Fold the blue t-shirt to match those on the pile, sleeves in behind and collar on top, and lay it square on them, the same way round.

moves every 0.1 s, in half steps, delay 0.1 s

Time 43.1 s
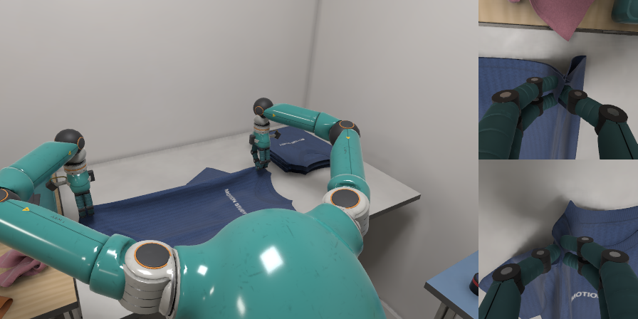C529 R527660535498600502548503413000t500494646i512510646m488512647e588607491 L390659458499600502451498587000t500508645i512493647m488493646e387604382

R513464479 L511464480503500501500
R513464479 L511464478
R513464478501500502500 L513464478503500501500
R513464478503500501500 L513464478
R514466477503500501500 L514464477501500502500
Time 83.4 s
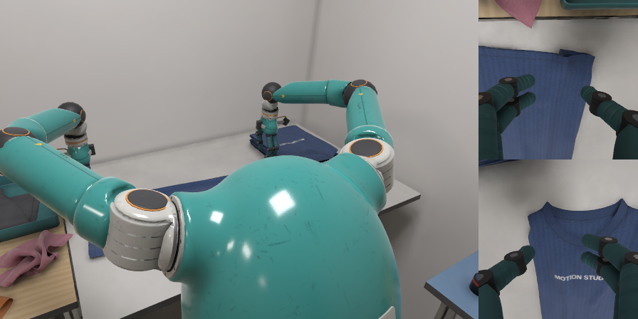C529 R531647536496600509541510409053t500464645i512535647m488534646e590575485 L387646474496600507458492591052t500535646i512465647m488466646e397578396

R528500473498502501500 L523500487500502500500 B515501505
R530498473500504500500 L522498485500502500500 B515501506
R530498473500504500500 L524498484500504500500 B515500506
R529500471 L526498483 B515500506
R528500473 L524498484500502500500 B515501506
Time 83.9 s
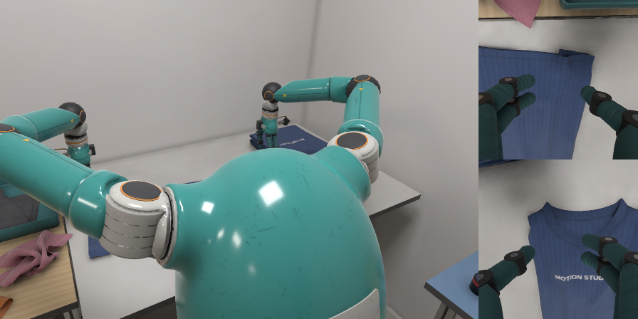C529 R531647535496600509541510409053t500464645i512535647m488534646e595572491 L387646474496600508459491591052t500535646i512465647m488466646e389576396

R526500474500502500500 L521500487 B514501506
R524498475 L518500486499502498500 B514500505
R523498478499502498500 L518498486 B512500505
R521500483 L518498491500502500500 B511500504
R517500482498502501500 L516498491 B509501504
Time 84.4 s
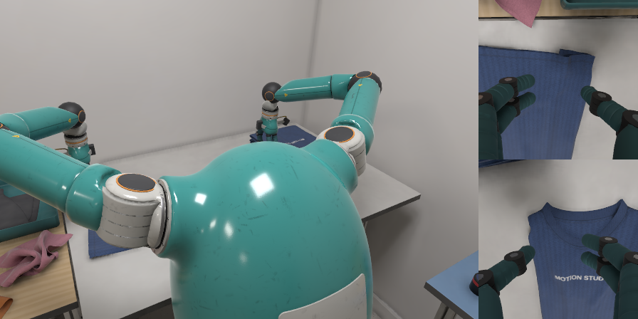C529 R531647536496600509541509409053t500464645i512535647m488534646e596571495 L387646474496600507458492591052t500535646i512465647m488466646e385575396

R512498487 L510498492500502500500 B507501503
R509498490 L506500493 B505500502
R507498495 L505500496
hold
hold
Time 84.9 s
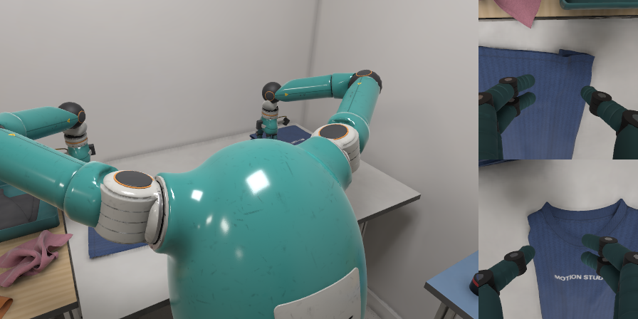C529 R531647536496600508541509409053t500464645i512535647m488534646e597571497 L387646474496600507459492591052t500535646i512465647m488466646e383575396

hold
hold
hold
hold
R480500493500486500500 L521500494500514500500
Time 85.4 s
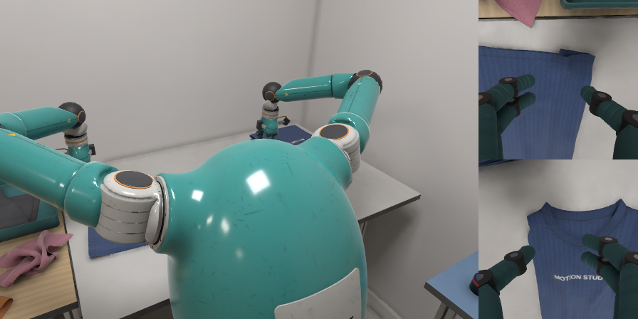C529 R531647536496600508541509409053t500464645i512535647m488534646e597571497 L387646474496600507459492591052t500535646i512465647m488466646e383575396

R458500487499474498500 L541500490498528501500
R450498484498470496500 L547500489498532501500
R450498484499470498500 L550500490497532499500
R449498486499470498500 L553500492497530499500
R449500486499468498500 L555500491498532501500
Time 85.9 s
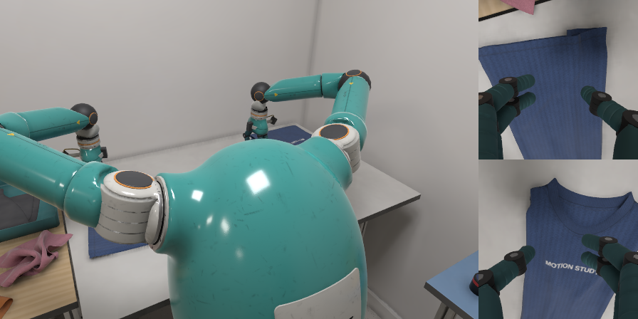C529 R520646532496600506562507422053t500464645i512535647m488534646e591572500 L399646471498600506483493598052t500535646i512465647m488466646e383574396

R449500486499468498500 L553500492498532501500
R448500484499470498500 L553500493497532499500
R446498485499470498500 L556500494497532499500
R447498487499470498500 L556500494497530499500
R447500487499470498500e450500510 L558500494498530501500
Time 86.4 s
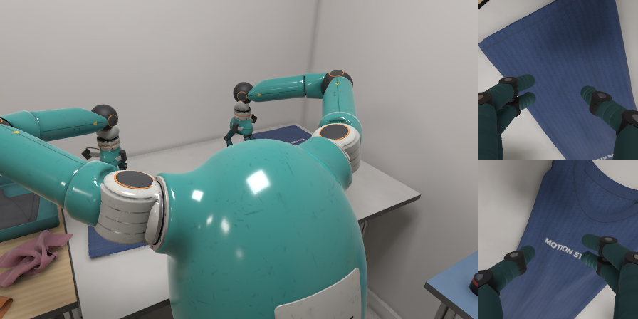C529 R504646528496600504584505446053t500464645i512535647m488534646e576574505 L416646469499600505517495599052t500535646i512465647m488466646e384574400

R445500488499470498500e449498508 L558500494498532501500
R445498488499468498500 L559500496497532499500e513496527
R445498488499468498500 L559500496497532499500e517494530
R443498488499470498500 L561502497498532501500
R445502488499470498500 L561502497498530501500
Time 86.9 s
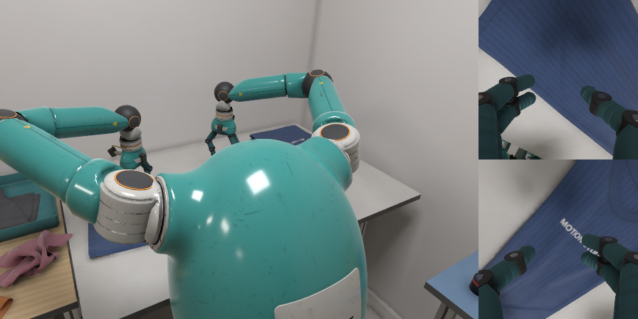C529 R490646525497600502595503470053t500464645i512535647m488534646e564574506 L430646468500600503543498590052t500535646i512465647m488466646e387573406

R443500488499470498500 L559500497497532499500
R443500488499470498500 L561502497497532499500
R443500487499470498500 L562502499497532499500
R443500488499470498500 L562502499498530501500
R442504489500470500500 L564506498498530501500
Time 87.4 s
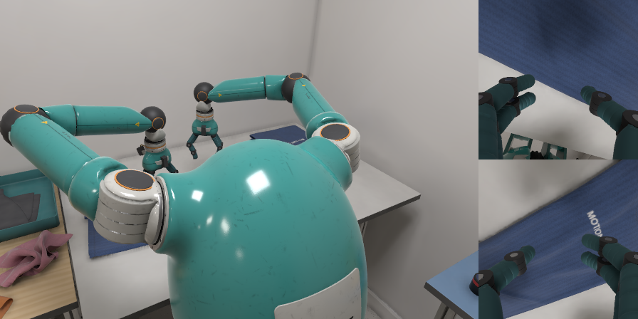C529 R475646522499600500600501499053t500464645i512535647m488534646e549577506 L447646467500600500568500573052t500535646i512465647m488466646e393574416

R443512488500468500500 L565512500497532499500
R442530489500468500500 L565528501499532498500e538512545
R440548490500470500500 L568544503502532499500
R438562491502470499500 L570554502502532499500
R441562494503472501500 L565556501500528500500
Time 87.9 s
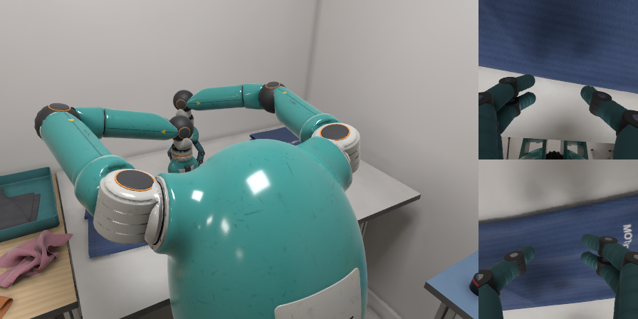C529 R458654519500600499596500529053t500464645i512535647m488534646e531583502 L466654467500600500587500549052t500535646i512465647m488466646e403577428

R464538495501482502500 L539536501500518500500
R490512497 L513512501
hold
hold
hold
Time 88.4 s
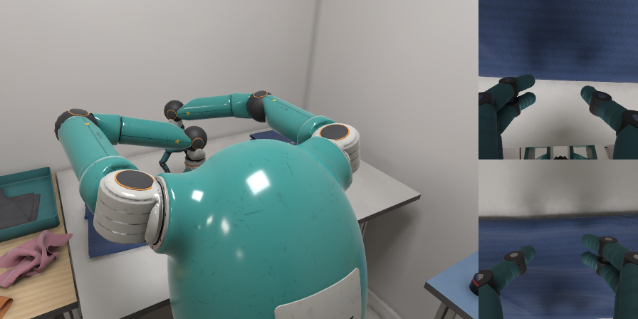C529 R452661518499600500592501539053t500464645i512535647m488534646e522589498 L473660467499600500592501539052t500535646i512465647m488466646e410583434

hold
R501500502
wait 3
R500520500 L498520501
R500540500 L495540504
R500548500 L495548504
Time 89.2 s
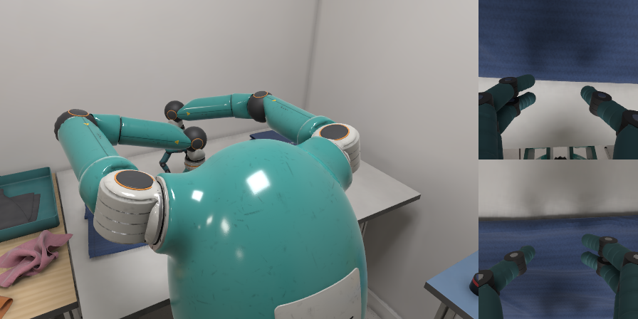C529 R452662519499600500592501539053t500464645i512535647m488534646e523590498 L473662467500600500592500539052t500535646i512465647m488466646e410584434

R500544500 L496544506
R499544498 L496544506
R499544498 L495542504
R500526500 L496526502
hold
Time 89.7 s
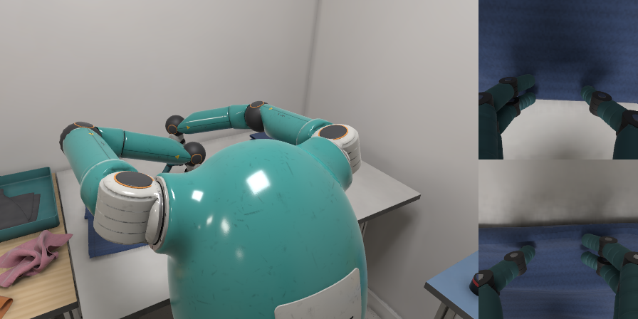C529 R452675518499600500592501539053t500464645i512535647m488534646e521597497 L471675469499600499592501539052t500535646i512465647m488466646e410592435

hold
R500500500 L500500500
hold
hold
R500504500 L500502500
R500506500 L500506500
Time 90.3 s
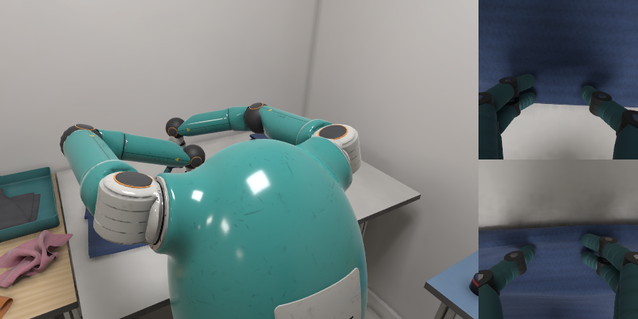C529 R452676518499600500592501539053t500464645i512535647m488534646e521598497 L471676469500600500592501539052t500535646i512465647m488466646e410593435

R500508500 L500508500
R500508500 L500506500
R500508500 L500506500
R500508500 L500506500
R500508500 L500506500
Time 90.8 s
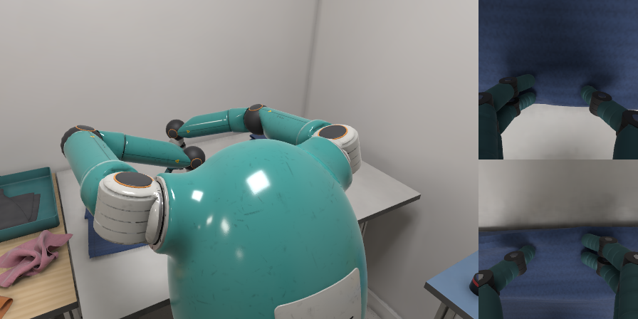C529 R452678518499600500592501539053t500464645i512535647m488534646e520599496 L471677469499600500592501539052t500535646i512465647m488466646e411593435

hold
L500508500t500501500
R500508500m500500501
L500506500i500501500
hold
Rt500501500
hold
Ri500499500 Lm500500501
hold
Rt500504500i500496500m500496500 Lt500496500i500504500m500504500
R500506500t500505500i500495500m500495500 Lt500495500i500505500m500505500
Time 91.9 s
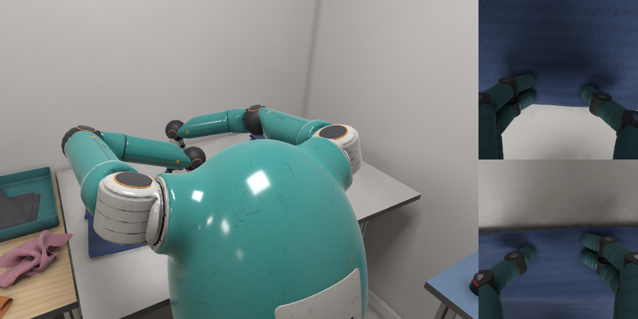C529 R452678518500600500592500539053t500465645i512534646m488534647e520599496 L471677469499600500592501539053t500535645i512465646m488466647e411594435

Lm500505500
Rt500505500i500495500m500495500 Lt500495500i500505500m500505500
Rt500505500i500495500m500495500 Lt500495500m500505500
Rt500505500 Lt500495500i500504500m500505500
Rt500505500i500495500m500495500 Lt500495500i500504500m500505500
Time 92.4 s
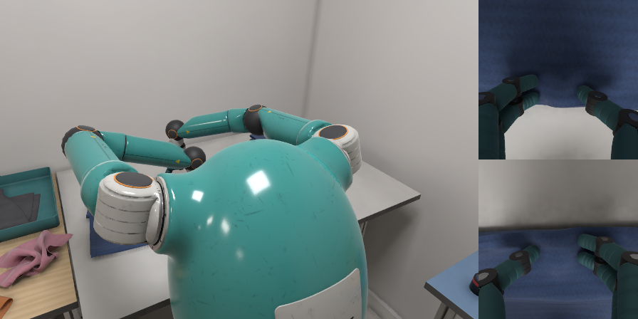C529 R452678518500600500592500539041t500471646i512529646m488529646e520599496 L472677469499600500592501539041t500529646i512470646m488471647e411594435

Rt500505500m500495500 Lt500495500i500504500m500505500
Rt500505500i500495500 Lt500495500i500504500m500505500
Rt500505500m500495500 Lt500495500i500504500m500505500
Rt500505500i500496500 Lt500495500i500504501m500505500
R500508500t500505500i500496500m500496500 Lt500495500i500504501m500505500
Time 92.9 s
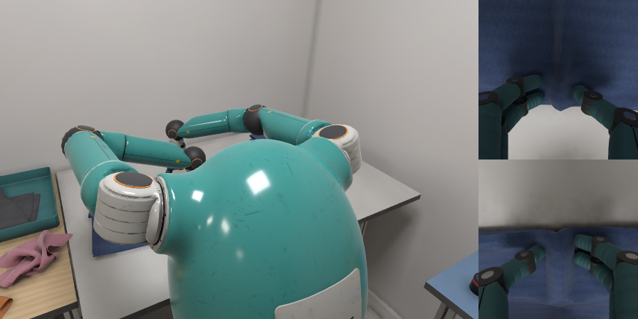C529 R452678518499600500592500539030t500477646i512525646m488524646e520599496 L472677469499600500592500539031t500524646i512474646m488476647e411594435

Rt500505500i500496500m500496500 Lt500495500i500504500m500505500
Rt500506499i500496500m500496500 Lt500495500i500505500m500505500
Ri500496500m500496500 Lt500494500i500505500m500505500
Rt500505500i500496501m500496501 Lt500494500i500505500m500505500
Rt500504500i500496500m500496500 Lt500494500i500505500m500505500
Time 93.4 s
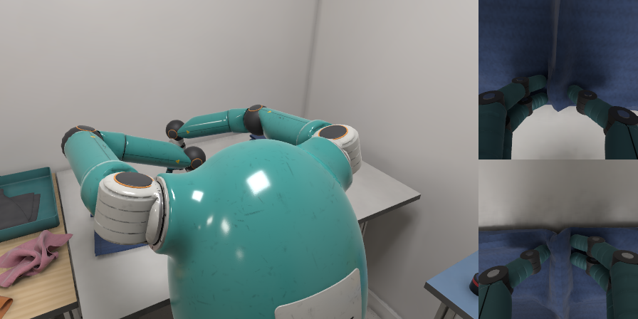C529 R452678518499600500592501539020t500483645i512520646m488520646e520599496 L472677469500600500592500539020t500518646i512479647m488482647e411594435

Rt500504500i500495500m500496500 Lt500494500i500505500m500506500
Rt500505500i500495500m500495500 Lt500493499i500505500m500506500
Rt500505500i500495500m500495500 Lt500499499i500505500m500506500
Rt500505500i500495500m500495500 Li500506500m500507499
Rt500506500i500495500m500495500 Lm500507499
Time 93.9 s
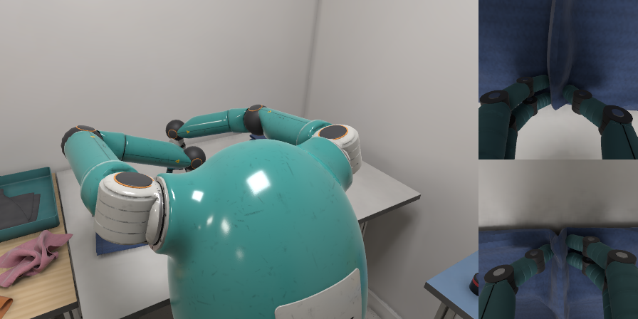C529 R452678518499600500592501539012t500487646i512516647m488516647e520599496 L472677469500600500592500539012t500514646i512483647m488487647e411594435

Rt500506500i500495500m500495500 L499506498i500506500m500507500
Rt500501499i500494500m500495500 Li500506500m500506500
R502508499i500494500m500494500 Li500506500m500507499
Ri500493499m500494499 L500508500t500499500i500506500m500508499
R500508500i500498499m500493499 Li500507499m500503499
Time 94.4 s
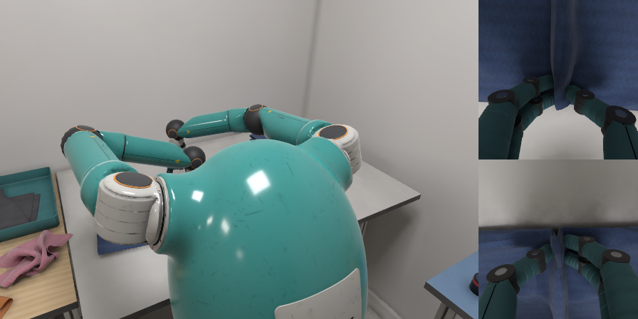C529 R452678518499600500592501539007t500488646i512512648m488512647e520599496 L471677469499600500592501539008t500516646i512489647m488492648e411593435

Rm500493499 L500506500i500507499
Rt500502499 Li500507499
Rt500508497i500493498m500495498 Lt500487495i500510495m500512495
Rt500520490i500484493m500486493 Lt500476488i500518490m500521490
Rt500530482i500476488m500478487 Lt500467481i500525485m500527485
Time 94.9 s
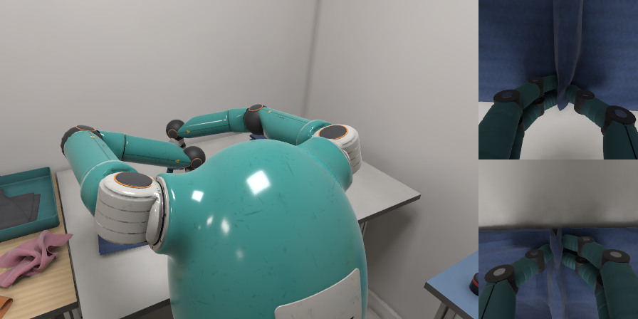C529 R452678519499600500592501539005t500487646i512511647m488509647e520599496 L471677469499600500592501539004t500516646i512494647m488495647e411593435

Rt500532480i500475487m500476487 Li500524486
hold
Rt500530481 L499508498
R499508498
hold
R500508500
R500510500
hold
hold
hold
R500508500 Lt500469482
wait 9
R497486499 L500482500
R496464500499500498500 L500458500
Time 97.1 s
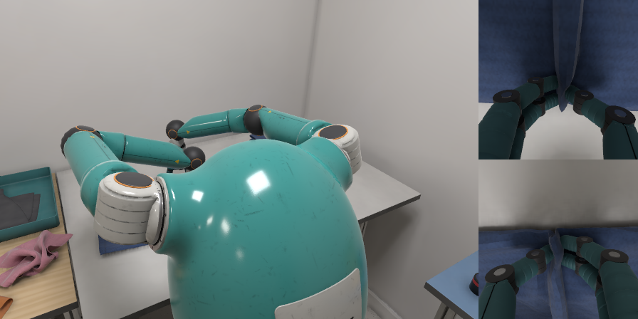C529 R452677518499600500592501539003t500489645i512509646m488508646e520599496 L471676469500600500592501539003t500515645i512494646m488496647e410593435

R496448500 L500444500
R497446499 L501444497
R500446500 L500444500
R500446500502500499500 L500444500500500500500
R500448500 L501444502
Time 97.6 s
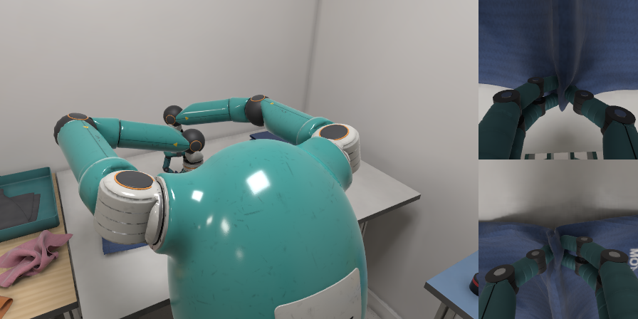C529 R451662518500600501592500539003t500489645i512509646m488508646e521590497 L471660469500600500592500539003t500515645i512494646m488496647e409583433

R500446500501500502500 L500444500500500500500
R500444500 L500444500
R500446500 L500446500
R500446500502500499500 L498446501501500502500e501462493
R500444500 L501444502e503460492
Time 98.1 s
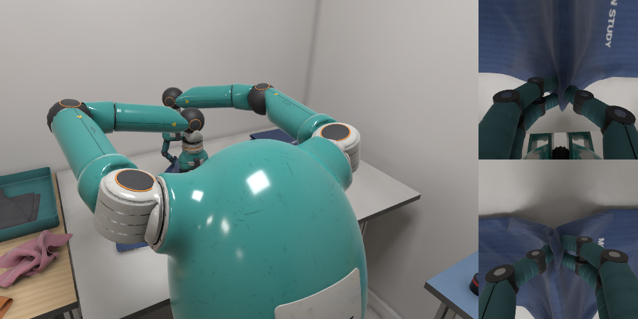C529 R451647519499600502592500539003t500489645i512509646m488508646e523581498 L471644469499600501592501539003t500515645i512494646m488496647e408574432

R500442500 L501444502
R500444500500500500500 L500446500500500500500
R500446500 L500446500
R500442500501500502500 L500444500
R500442500503500501500 L500444500
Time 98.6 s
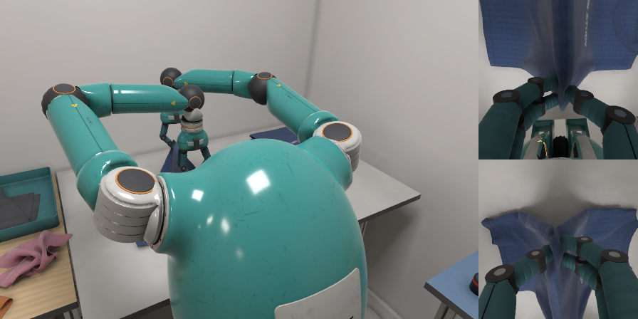C529 R451632519499600503592500539003t500489645i512509646m488508646e523575497 L471630469499600501592501539003t500515645i512494646m488496647e409567430

R500442500 L501444502503500501500
R499444498 L499444503
R499444498501500502500 L498444501
R500444500503500501500 L500444500
R502444499503500501500 L502444499503500501500
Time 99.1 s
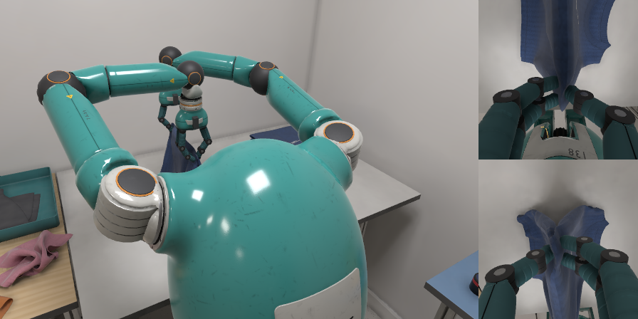C529 R451616518498600504592500539003t500489645i512509646m488508646e523566495 L471614469498600503592501539003t500515645i512494646m488496647e410559427

R501444497503500501500 L502444499
R501444497505500502500 L502444499503500501500e508466488
R500444496505500502500 L501444497503500503500
R503444497505500502500 L500444496503500503500
R503442497 L503442497505500502500
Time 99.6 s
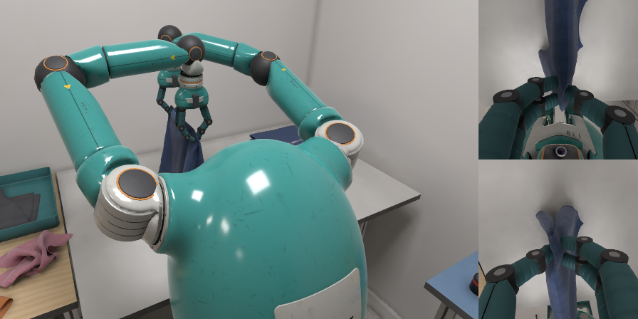C529 R451598518496600509592500539003t500489645i512509646m488508646e523557492 L472597468497600506592501539003t500515645i512494646m488496647e412549424

R502444495503502501500 L503444497
R501446493505500502500 L502444495503500501500
R502450495505500502500 L502448495503500501500
R503468497 L501468497503500501500
hold
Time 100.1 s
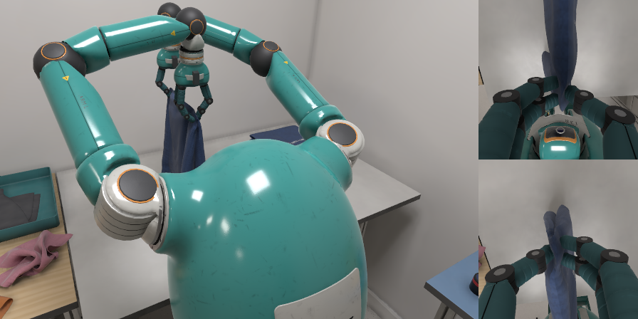C529 R452585516494599512592500539003t500489645i512509646m488508646e522551488 L472583467496599509592501539003t500515645i512494646m488496647e415543421

R498500501 L501500502
hold
hold
hold
hold
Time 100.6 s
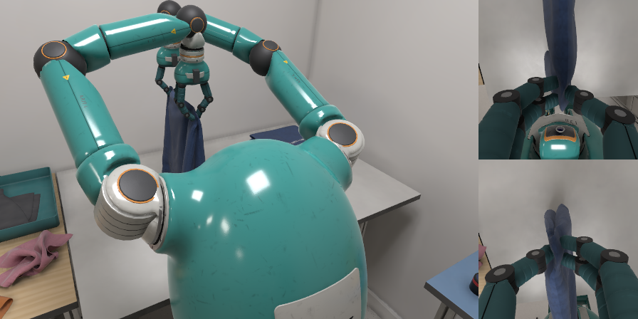C529 R452585517495599512592500539003t500489645i512509646m488508646e522551488 L473583467496599509592501539003t500515645i512494646m488496647e415543422

hold
hold
hold
hold
hold
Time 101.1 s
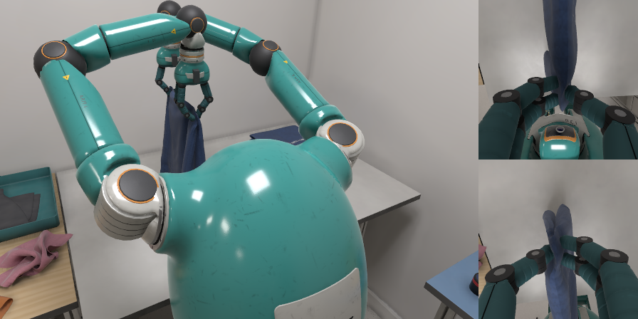C529 R452585517495599512592500539003t500489645i512509646m488508646e522551488 L473583467496599509592501539003t500515645i512494646m488496647e415543422

R504500500 L500500500500502500500
R521500509499510503500 L502500504501510502500
R538498519500518504500 L501498508501518502500
R546496522500522504500 L504496509499522503500
R545496521500522504500 L504498509500522504500
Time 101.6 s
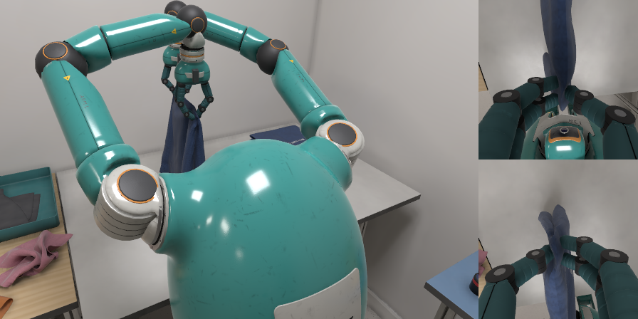C529 R457585519494599513595502531003t500489645i512509646m488508646e527550491 L473583468495599509595502530002t500515645i512494646m488496647e415543422

R544498519498522505500 L502498510502522504500
R544498519498522505500 L503498512501522502500
R545498521499522503500 L503498514501522502500
R545496521499522503500 L504498516502522504500
R544498519500522504500e546492507 L504498516500522504500
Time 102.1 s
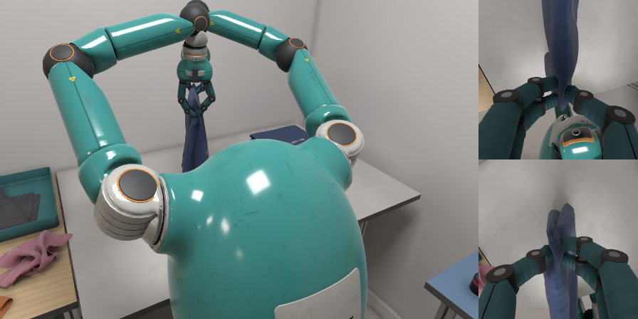C529 R470584524492599513599506510002t500489645i512509646m488508646e540550495 L474582472494599511599505510002t500515645i512494646m488496646e417545425

R545498516498522505500 L504498516499524503500
R545496516498522505500 L504498516501524502500
R544500517499522503500 L504500516501522502500
R542498518499522503500 L505500517502522504500e512490502
R544500517498524505500 L504500520502522504500e516480498
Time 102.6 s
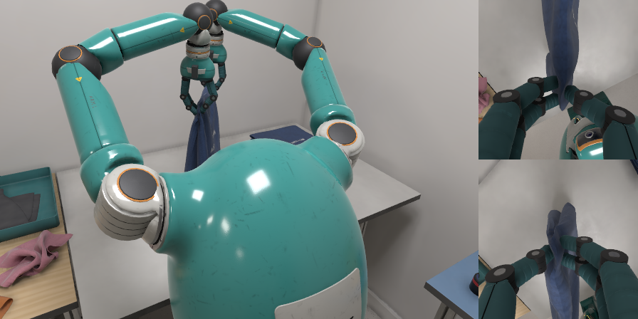C529 R483584529491599514599511487002t500489645i512509646m488508646e555549498 L475582477494599512599508486002t500514645i512494646m488496646e421545427

R545500514498524505500 L506498519502522504500e516488502
R545496514500522504500 L508496519502522504500
R543502515498520505500 L506502519500522504500
R542500513498520505500 L505502524500522506500
R543498511498522505500 L506500526500522506500
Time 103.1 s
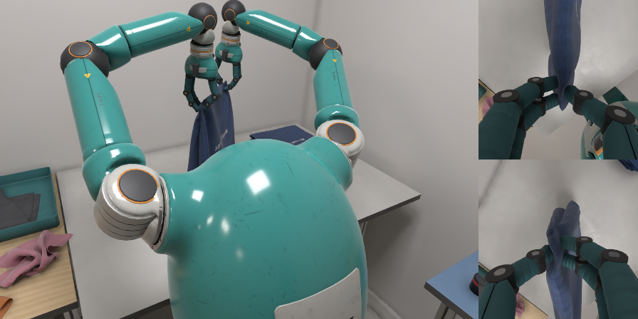C529 R494584533489598514594515468002t500489645i512509646m488508646e565550498 L476582482492599513594511467002t500514645i512494646m488496646e424544429

R545498510498522505500 L508500525502522506500
R545500510498522505500 L506500526502522506500
R542500509498522505500 L507500527502522506500
R542500509498522505500 L508500529500522506500
R544500508498522505500 L510500530500522506500
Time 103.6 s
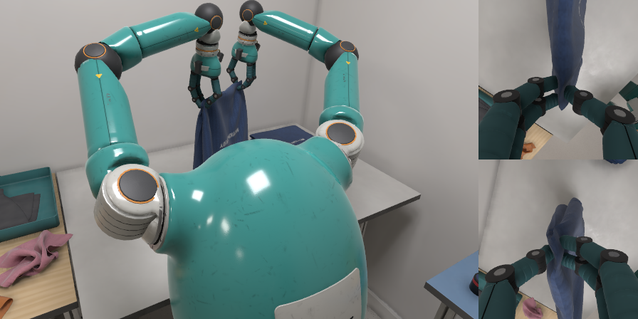C529 R506584535487598515584519449002t500489645i512509646m488508646e576551497 L478582489490598516584517449001t500514645i512494646m488496646e429545432

R545498505498522505500 L509500533502522506500
R545498503498522505500 L509500533502522504500
R545500503498522505500 L509500533502522504500
R541500505498520505500 L508500531502520506500
R525498503497512503500 L506500519502512504500
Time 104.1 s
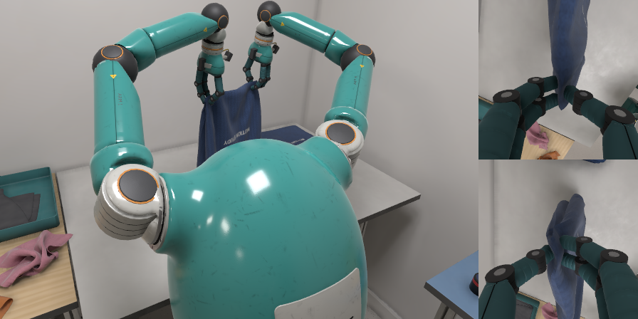C529 R520584537485598517569522431002t500489645i512509646m488508646e589553494 L481582499488598519569522431001t500514645i512494646m488496647e438547437

hold
hold
hold
R500500500
hold
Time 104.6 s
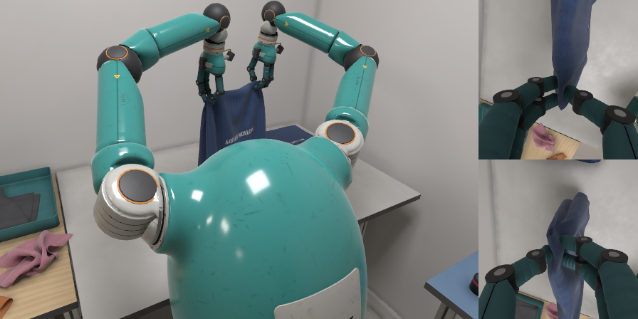C529 R520584537485598516568522430002t500489645i512509646m488508646e590553494 L481582500488597519568522430001t500514645i512494646m488496647e439547437

hold
hold
hold
hold
B500497499
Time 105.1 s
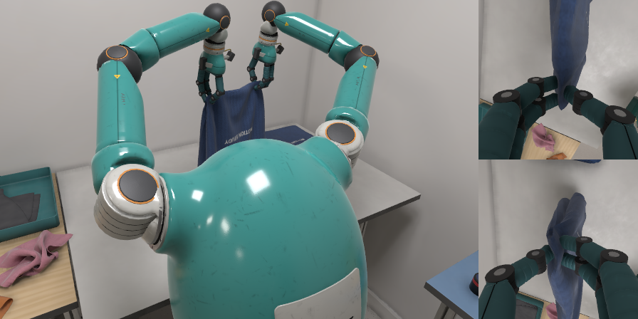C529 R520584537485598516568522430002t500489645i512509646m488508646e590553494 L481582500488597519568522430001t500514645i512494646m488496647e439547437

B501492497
B501488495
L503500503 B501484493
B501480491
B502477490
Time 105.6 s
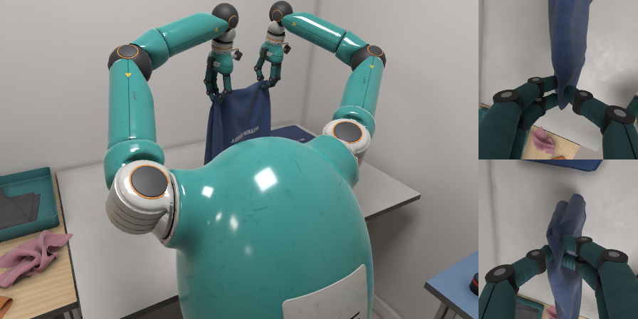C529 R530584541486598516566522428002t500489645i512509646m488508646e598553496 L489582505489597519567522429001t500514645i512494646m488496647e446547443

B502474489
B502471488
B502469487
B502467486
B502465485
